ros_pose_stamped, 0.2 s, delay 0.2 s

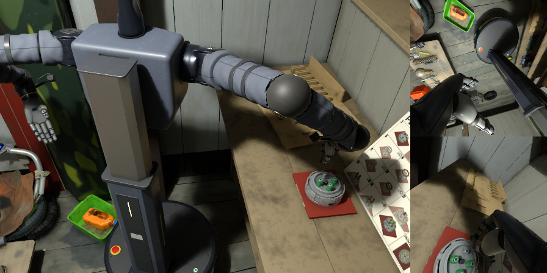R 84 -606 935, 2 3 -100, 98 21 2, 5, tips 17 32 124, 16 60 125, 6 45 63, -10 43 56, -22 41 51. L 11 377 912, -63 -77 -9, -1 -11 99, 96, tips 15 12 123, 21 -106 124, 4 -106 125, -13 -107 122, -28 -104 102. Base. Camera -802 -437 1798, 70 19 -69, 25 -97 -1
right_pose: {position: {x: 0.0835, y: -0.6060, z: 0.9355}, orientation: {x: -0.630, y: -0.777, z: -0.015, w: 0.003}}
right_gripper: {position: 0.0048}
right_thumb: {thumb_x: 0.0166, thumb_y: 0.0323, thumb_z: 0.1243}
right_index: {index_x: 0.0163, index_y: 0.0595, index_z: 0.1254}
right_middle: {middle_x: 0.0061, middle_y: 0.0447, middle_z: 0.0630}
right_ring: {ring_x: -0.0104, ring_y: 0.0428, ring_z: 0.0556}
right_little: {little_x: -0.0219, little_y: 0.0415, little_z: 0.0512}
left_pose: {position: {x: 0.0110, y: 0.3766, z: 0.9118}, orientation: {x: 0.703, y: -0.226, z: -0.243, w: 0.629}}
left_gripper: {position: 0.0960}
left_thumb: {thumb_x: 0.0151, thumb_y: 0.0120, thumb_z: 0.1231}
left_index: {index_x: 0.0211, index_y: -0.1057, index_z: 0.1242}
left_middle: {middle_x: 0.0040, middle_y: -0.1062, middle_z: 0.1253}
left_ring: {ring_x: -0.0125, ring_y: -0.1069, ring_z: 0.1215}
left_little: {little_x: -0.0281, little_y: -0.1044, little_z: 0.1022}
base: {forward: 0.0000, left: 0.0000, turn_left: 0.000}

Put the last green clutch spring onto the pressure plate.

right_pose: {position: {x: 0.0627, y: -0.6218, z: 0.9174}, orientation: {x: -0.645, y: -0.765, z: -0.002, w: 0.001}}
right_gripper: {position: 0.0000}
right_thumb: {thumb_x: 0.0174, thumb_y: 0.0434, thumb_z: 0.1212}
right_index: {index_x: 0.0177, index_y: 0.0498, index_z: 0.1223}
right_ring: {ring_x: -0.0107, ring_y: 0.0431, ring_z: 0.0552}
right_little: {little_x: -0.0214, little_y: 0.0414, little_z: 0.0513}
left_pose: {position: {x: 0.0111, y: 0.3765, z: 0.9118}, orientation: {x: 0.703, y: -0.226, z: -0.244, w: 0.629}}
